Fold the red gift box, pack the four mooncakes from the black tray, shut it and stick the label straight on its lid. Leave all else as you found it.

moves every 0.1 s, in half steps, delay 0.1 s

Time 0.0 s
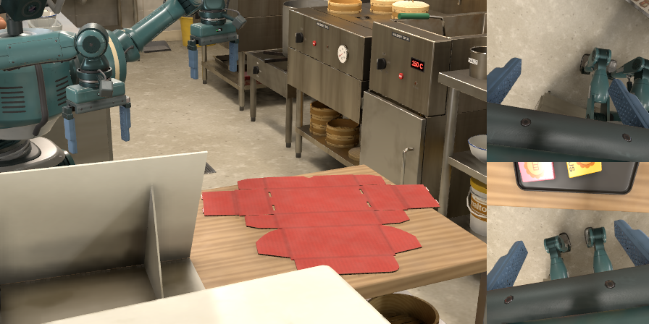C521 R425635626500600500421500439110e351591622 L481624728499600499422499437110e460586799

hold
R500494500 L500494500
R500482500e500482500 L500482500e500482500
R500466500e500464500 L500466500e500466500
R500454500e500456500 L500456500e500456500
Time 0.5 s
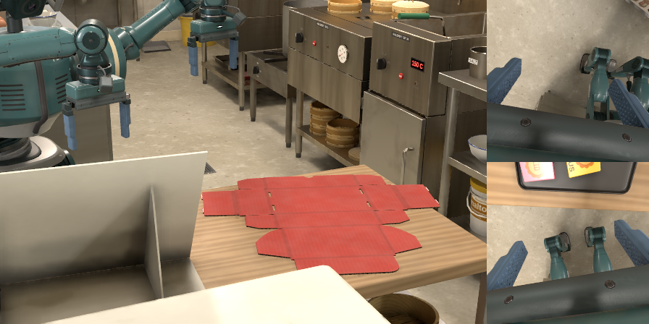C521 R425631626500600500421500439110e351589622 L481621728499600499422499438110e460585799

R500448500e501456502 L500448500e497452499
R500454500e501458502 L500452500e497456499
R500462500e500460500 L500460500e500462500
R500462500e500460500 L500464500e500462500
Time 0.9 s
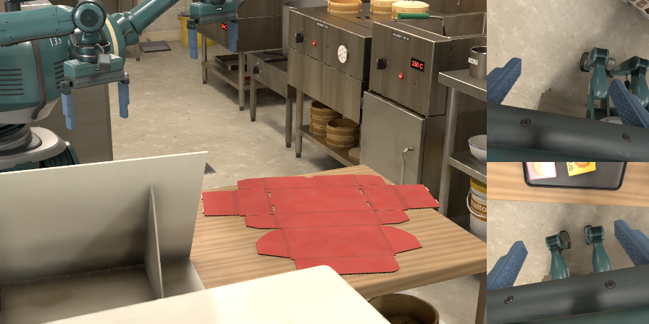C521 R425622626500600500421500439110e351579623 L481612729500600499422499438110e460574799

R500464500e500462500 L500466500e501462502
R500474500e498466496 L500474500e504468503
L500488500
hold
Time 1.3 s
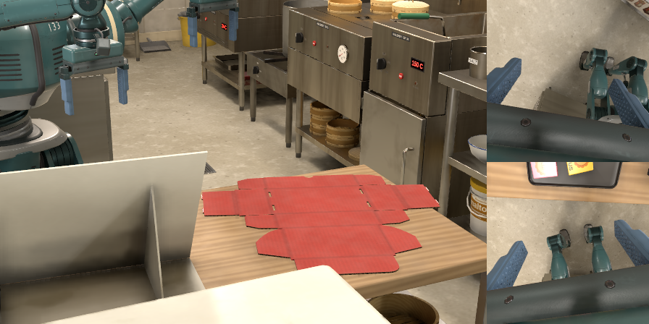C521 R425614626500600500421500439110e351571622 L481604728499600499422499437110e460566799

hold
hold
hold
hold
B501502499
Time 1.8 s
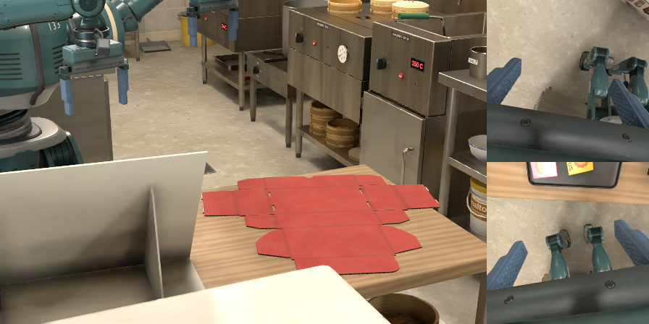C521 R425614626500600500421500439110e351570622 L481604729499600499422499438110e460566799

B502504499
B502507498
B503510496
B505513495
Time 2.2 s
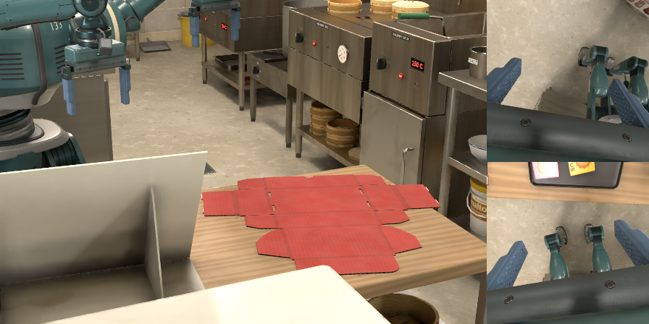C521 R427614626500600500421500439110e352570623 L483604729500600499422499438110e462566799

B506515495
B507517494
B507520493
B508523492
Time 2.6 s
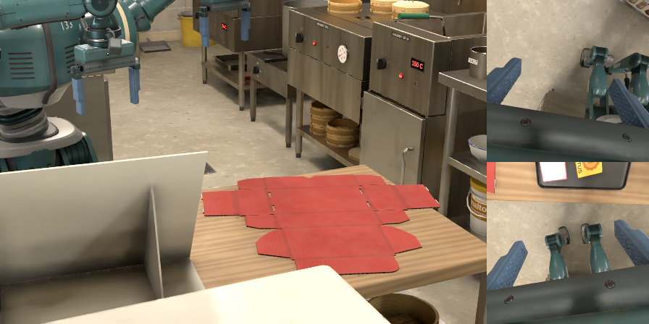C521 R432614627500600500420500440110e357570625 L489604728499600499421499439110e470566799

B509525491
B511527491
B511528490
B512530489
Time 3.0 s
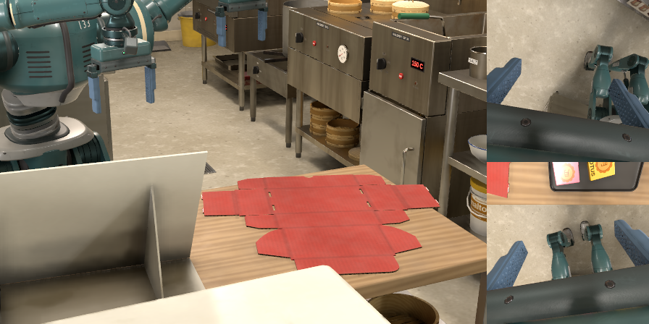C521 R440614628500600500418500442110e366570628 L500604729500600499419499441110e483566800

B512532488
B513534488
B513535488
B514536488
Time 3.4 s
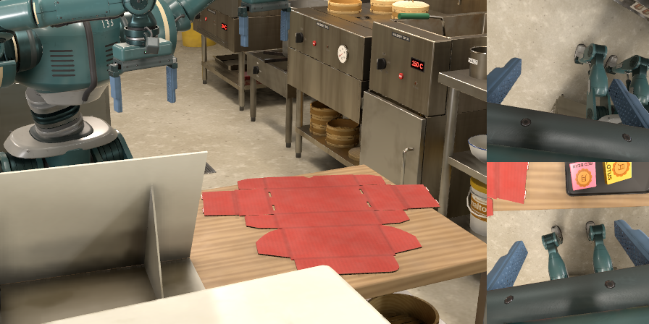C521 R451614630500600500416500445110e377570632 L515604728499600499417499444110e500566800

B514537487
B514537487
B514538487
B515538486
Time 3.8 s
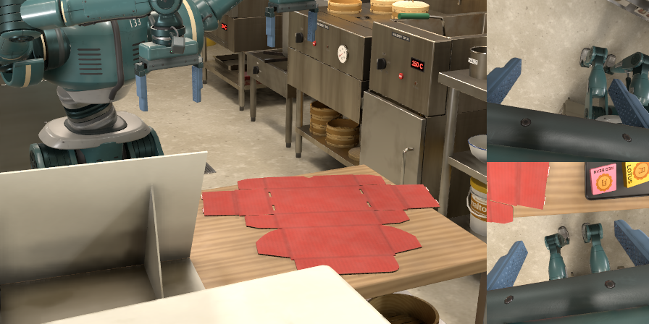C521 R464614631500600500414500449110e390570637 L531604726499600499415499448110e520566799

B515538486
B515538487
B515539487
B514538486
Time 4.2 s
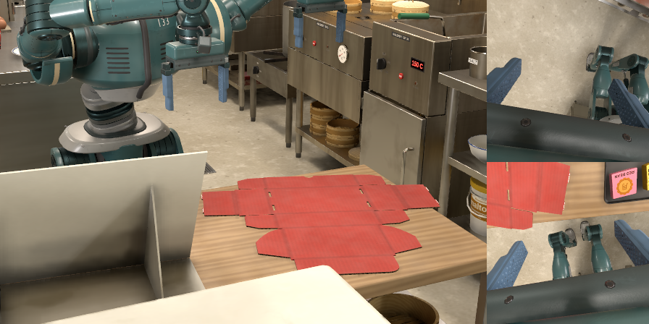C521 R477614632500600500412500452110e403570641 L549604724499600499413499451110e540566797

B514537486
B514536487
B513535488
B513534489
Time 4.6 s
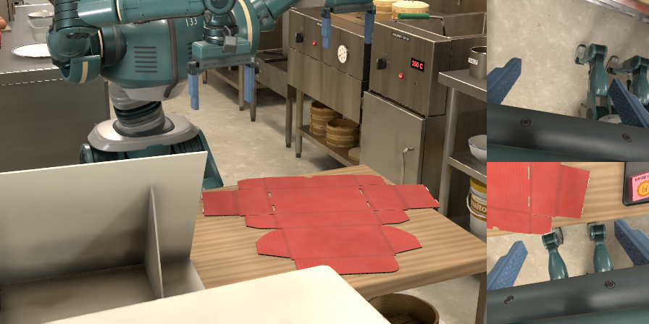C521 R490614632500600500410500456110e417570644 L565604721499600499411499455110e560566794

B513533489
B512531489
B511529489
B510528490
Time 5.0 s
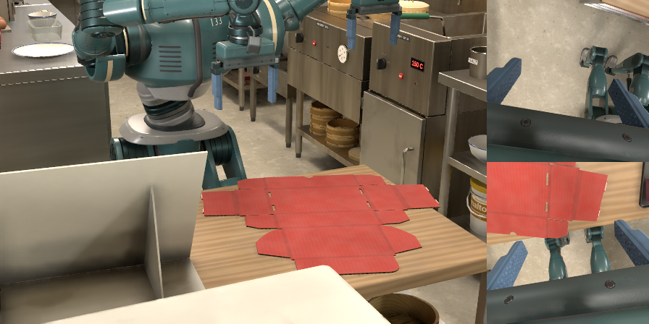C521 R502614632500600500409500459110e428570646 L580604718499600499409499458110e577566792

B509526491
B509523492
B508520493
B507518493
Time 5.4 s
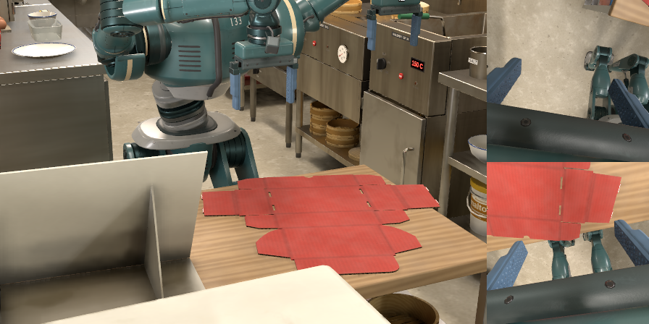C521 R510614632500600500408500462110e438570648 L592604716499600499408499461110e590566789

B506516494
B505514495
B504511497
B503508497
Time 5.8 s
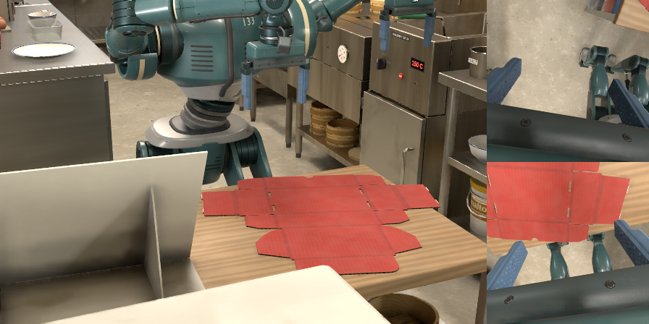C521 R516614631500600500407500464110e444570649 L599604714499600499407499462110e599566787

B502505498
hold
hold
hold
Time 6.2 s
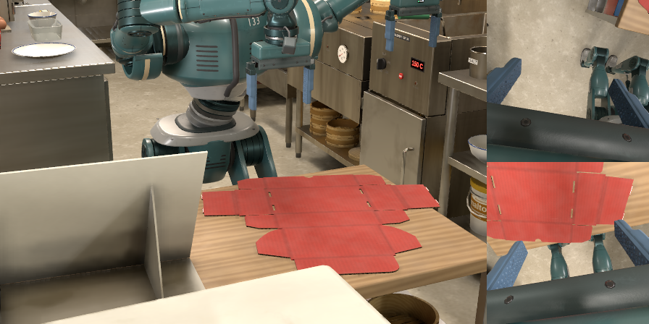C521 R518614631500600500407500464110e446570649 L601604713499600499407499463110e602566786

hold
L503502501498498501500
L510506502497496504500
L517510503496494506500
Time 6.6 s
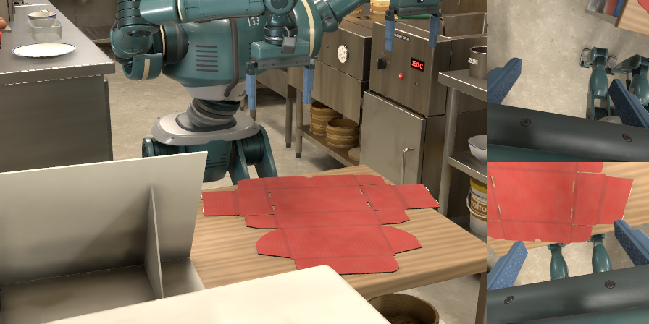C521 R518614631500600500407500464110e446570649 L601604713499600499407499463110e602567787

L521516503495490507500e508526512
L526522503492486511500e510534515
L532528502491484513500e514546513
L533536499489484514500e516556510
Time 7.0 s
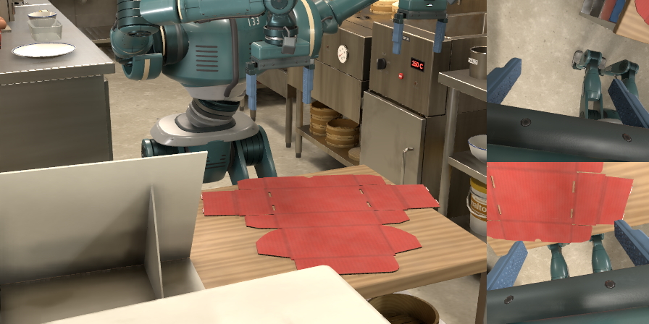C521 R518614631500600500407500464110e446570649 L606608714493600494411491456110e604573789

L532546493490484516500e519566506
L529554485491486518500e521570496
L524562477492488520500e520568486
L516568465495490521500e521574476
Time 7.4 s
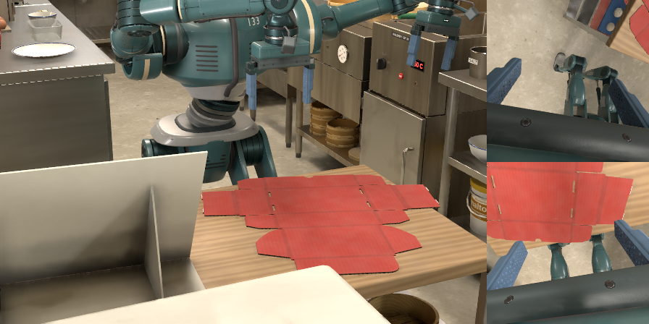C521 R518614631500600500407500464110e446570649 L612618712481597486419476447110e608587790

L505570453497492520500
Re500500500 L494572440498496519500e518574448
L483570430501500515500e516560438
L472564418501504511500e513552424
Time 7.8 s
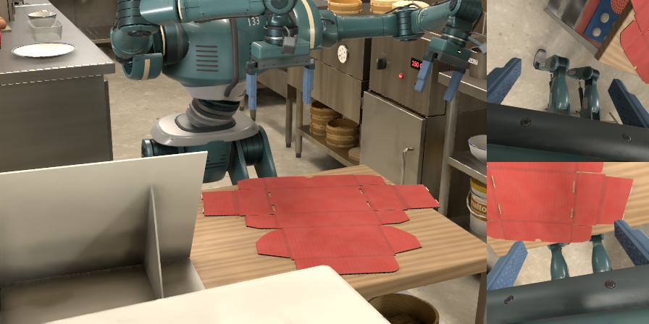C521 R518614631500600500407500464110e446570649 L613633702467593482427463443110e612604782

L463558413504508507500e508544415
L455548411505510502500e504530411
L450538411504514495500e499518406
L447528413506516490500e495502406
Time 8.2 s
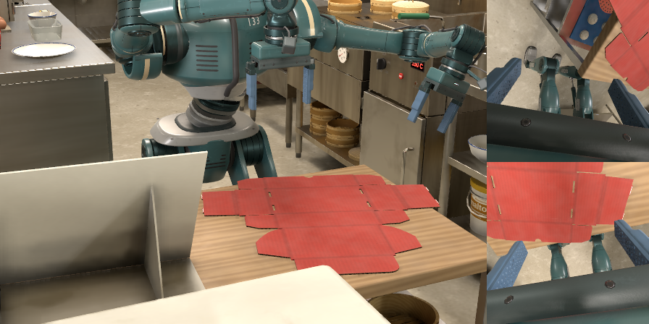C521 R518614631500600500407500464110e446570649 L605646682461591487426460446110e614614763

L450518420506514486500e490490406
L456510426504514482500e486480411
L458506431504514478500e482470417
L466498439503512476500e481464427
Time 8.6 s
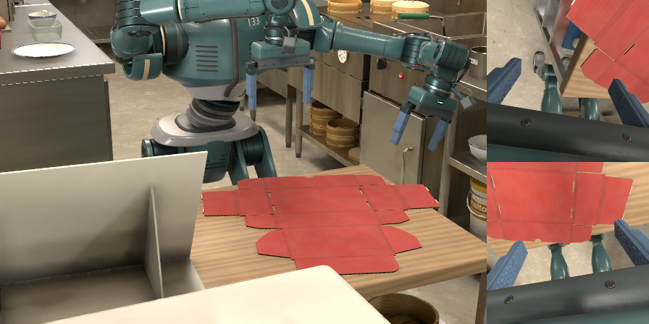C521 R518614631500600500407500464110e446570649 L593650664469595496416471455110e612612741

L474494448502510477500e480464438
L480490456502508477500e479466446
L485488463501506479500e480470456
L491488469500506482500e483474466
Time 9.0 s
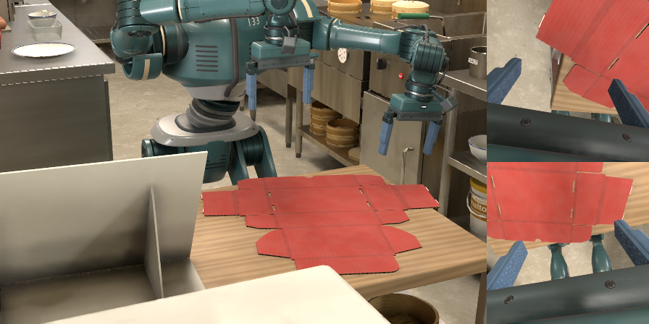C521 R518614631500600500407500464110e446571649 L587649652488599500408489461110e607604727

L495490478499504485500e486478476
L495494485499502489500e490482485
L498496492
L498496496499502498500
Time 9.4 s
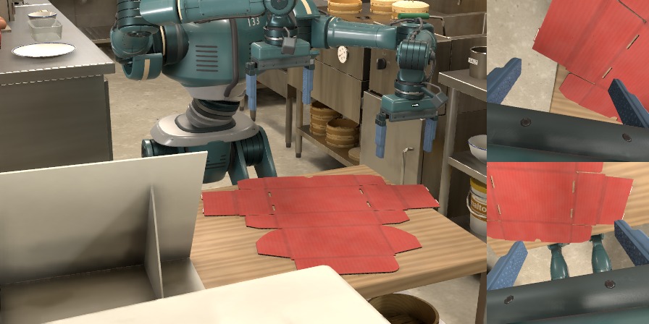C521 R518615631500600500407500464110e446571649 L585647647499600500407499464110e604599721

L500498500
L500500500500500500500
hold
R498504501500500500486 L498500501500500500486
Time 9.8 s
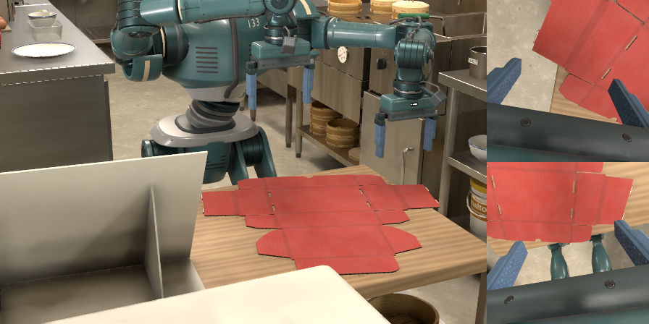C521 R518614631500600500407500464110e446571649 L585647646500600500406500465110e604599720

R494520505 L496502500
R488536508500500500474 L491506500500500500478
R487542509 L488506499
R485542510500500500478 L488506499500500500481
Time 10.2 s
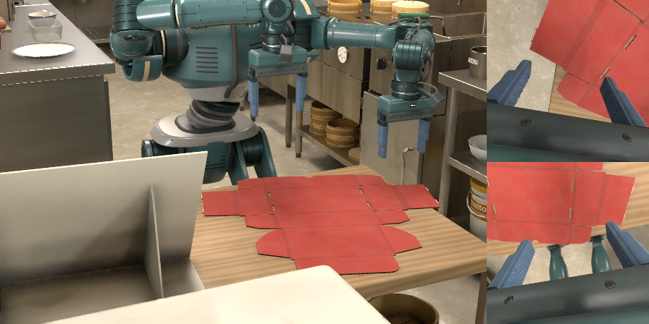C521 R516620632500600500407500464086e444573648 L584647646500600500406500465083e604599720

R485542510 L488506499
R485542510500500500481e479512490 L490506498500500500482
R487542509e482510491 L490506498
R487540509502500499481e483512493 L488506499500500500482
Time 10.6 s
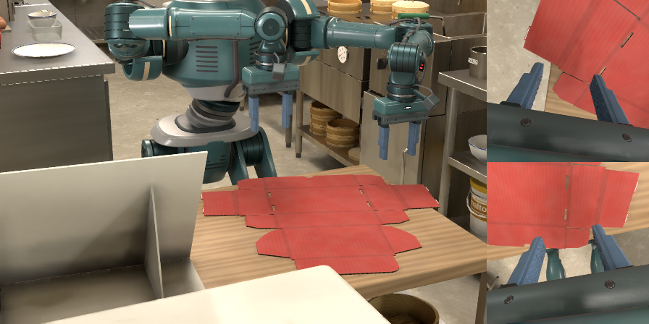C521 R513629634500600499407500464055e439576646 L581649646500600500406500465055e603599719

R485542510 L488506499
R485542510500500500481 L488506499500500500481
R488540511 L488506499
R487540509500502500482 L488504499500500500481
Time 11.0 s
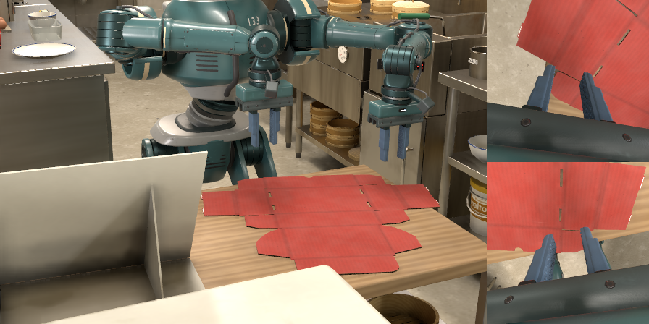C521 R510638637500600500407500464028e435579644 L579650646500600500406500465028e603600719

R487542509 L488504499
R485542510500500500481 L490506498500500500481
R485542510 L490506498
R488536508 L490504498
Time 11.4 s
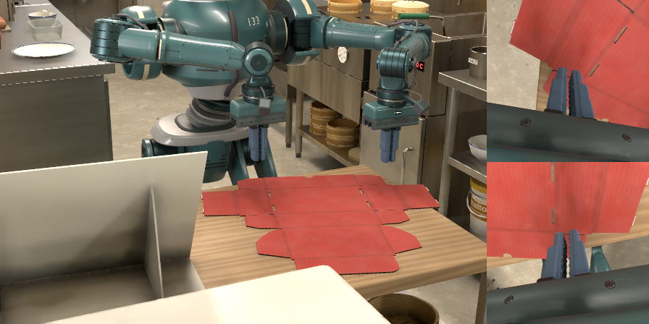C521 R507648639500600500406500465001e433583643 L576651646500600500406500465001e602600718

R494522505 L493502499
hold
hold
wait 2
R496536493 L495538494
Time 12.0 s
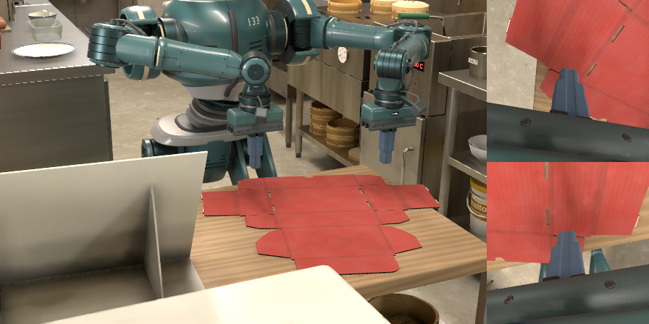C521 R505652640500600500406500465000e431586643 L575652646500600500406500465000e602601717

R492570488 L491572487
R492576488e502532495 L491576487
R495560491e507526496 L494560492
R498540496e504516498 L498542496500500500500
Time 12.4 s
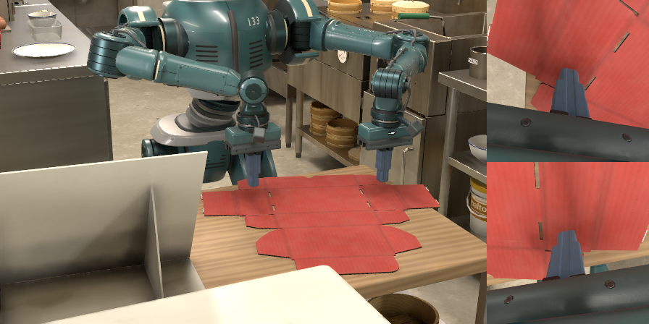C521 R504664638500600500406500465000e431591642 L573663643500600500406500465000e601606715

R498526496 L498526501
R493514486500498500500 L488512515500496500500
R487514471501494502500 L476512528501492502500
R483514462500492500500 L472512532503492501500
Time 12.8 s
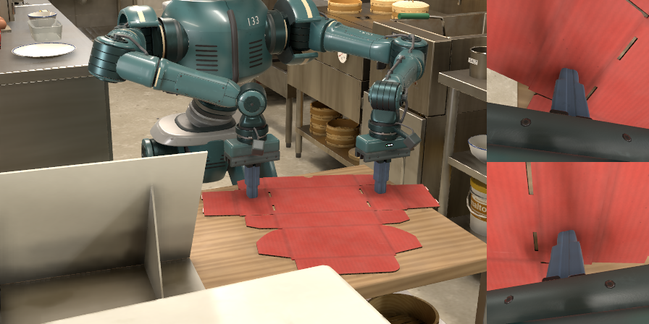C521 R504668637500600500407500464000e431593641 L572668644500600499407500464000e600608715

R482514460500492500500 L469512536503492501500
R484514463499492503500 L468512534503494501500
R485514467499494503500 L471512531503494501500
R489514470500496500500 L475512526503494501500
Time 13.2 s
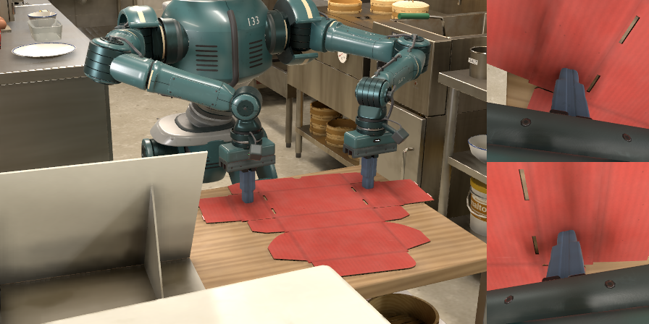C521 R501668630500600500409500458000e429594641 L566668651500600499409500458000e602609718

R491514473500496500500 L476514523503494501500
R493514477498496501500 L477514521
R494512479499496503500 L479512520504496503500
R494504483 L485502514
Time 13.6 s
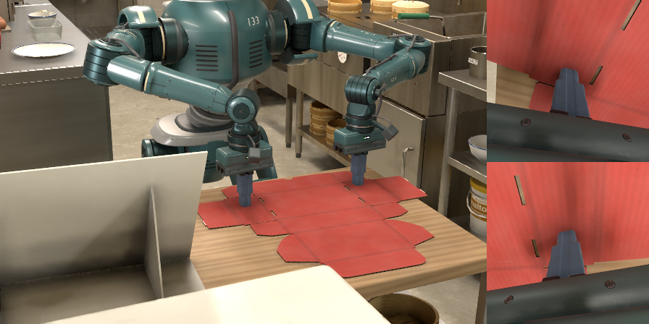C521 R500668625501600500411501454000e429595641 L562668655501600498411500454000e603609720

R492490493 L493488513503500501500
R475472508 L503470528
R456454524 L508456547e524470537
R448450531 L508452556e524470542
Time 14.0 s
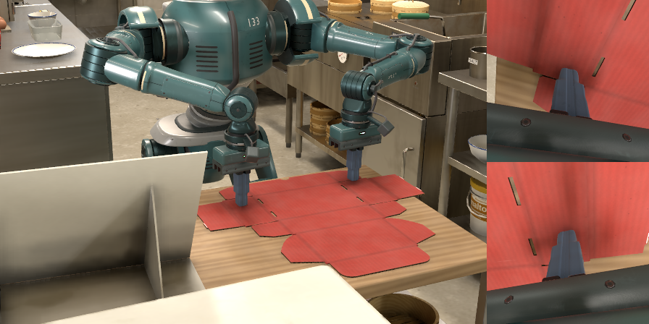C521 R497665624500600500412500453000e426593642 L560665659500600500412500453000e605608722

R447454529 L508452556
R447454529500502500500 L509454558
R451456527 L509458554503502501500
R471474517 L506474533
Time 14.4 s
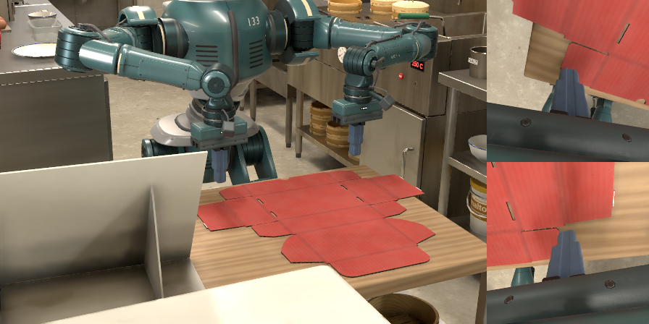C521 R485655631500600500411500454000e412587645 L563655672500600499411500453000e610603732

hold
R500502500
hold
R501506502 L501506497
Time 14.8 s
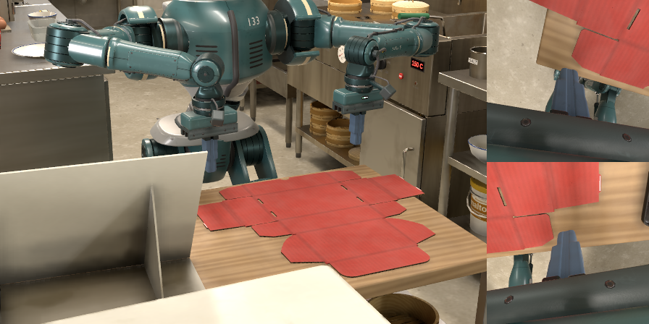C521 R481651633500600500411500454000e408586646 L564651676500600500411500454000e611602736

R504532507500506500500 L512532487500506500500
R509560513500512500500 L522562477500512500500
R510572515500512500500e518524491 L526572476500514500500
R509564513500512500500e514520493 L520564478499512498500
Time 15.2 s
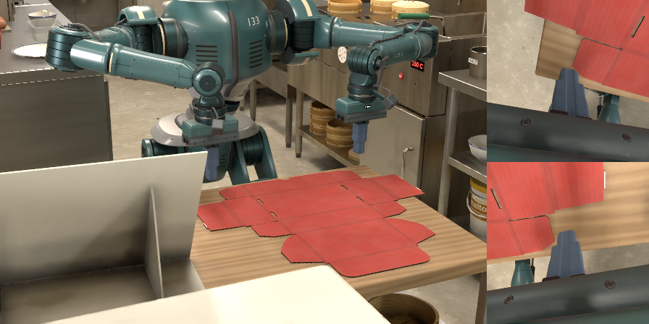C521 R482658635500600500409500458000e409589645 L566658673500600501409500458000e611605735

R507544510e511516495 L509544487
R507524505 L496524493498502501500
R512510505 L488510495
R517502507 L486502494
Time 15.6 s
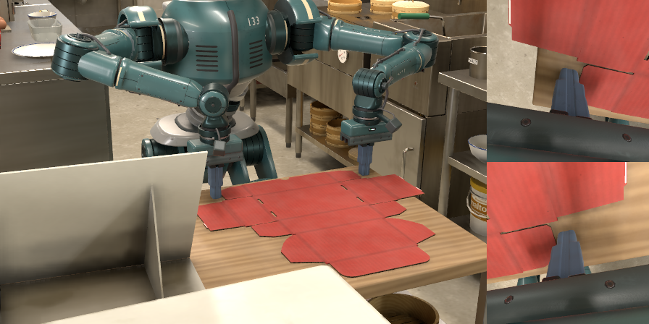C521 R484669637500600500407500463000e413593644 L568669670500600500407500463000e610609734

R513494504 L488494495
R508486503 L494484496
R511476504501500497500 L489474496
R513468504 L487470496
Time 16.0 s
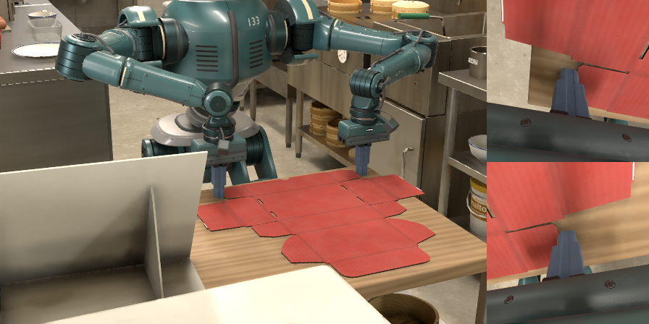C521 R486668637499600499407499463000e414592643 L567668669501600500407501463000e610608732

R514468506 L483470493
R517470507 L480470492
R520474508 L480474492
R516480505 L484480495
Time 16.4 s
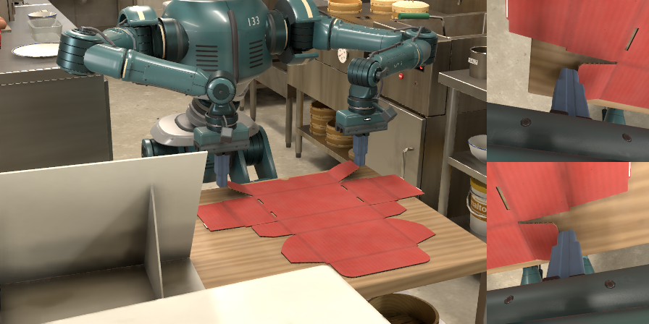C521 R487662638499600499407499463000e415589644 L565662669501600500407501463000e609606730

R495496498 L505496502
R472514489 L526514511e511498526
R470538489 L530538514
R480552492 L520552508
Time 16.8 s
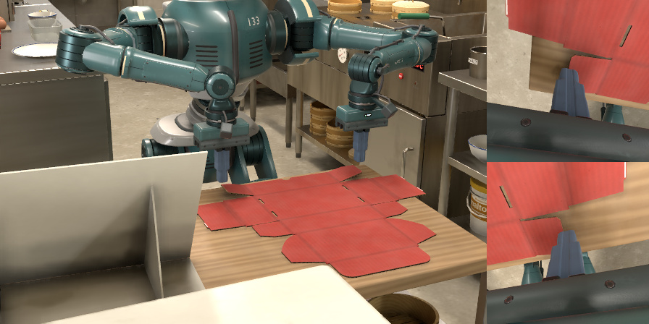C521 R486660638500600500407500463000e413589644 L566660669500600500407500463000e610605732

R496542497 L505542502
R508516503 L492516497
R514496506e519490497 L484496495
R517484507 L483484493
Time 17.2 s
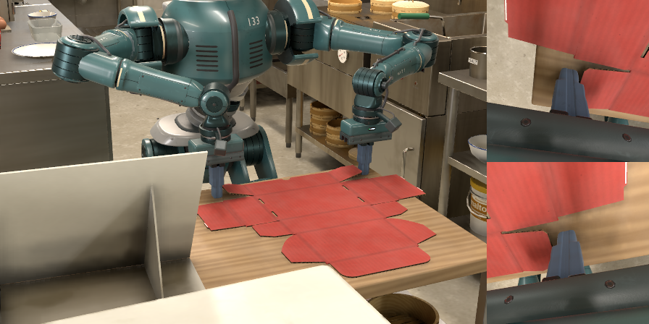C521 R485668637500600500407500463000e413593644 L567668670500600500407500464000e610608733

R517476507 L485476492
R520470508 L480472492
R522472509 L477472489
R528474511 L471474488
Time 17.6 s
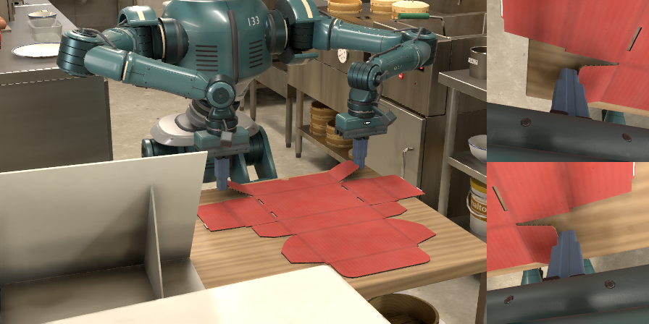C521 R488663638500600500407499464000e416590643 L564663669500600500407500463000e609607730

R536480513502500495500 L466480486498500505500
R541484515505500488500 L461484484496500511500
R543490518508500485500 L459490481494500514500
R543494518507500483500 L456494480491500518500
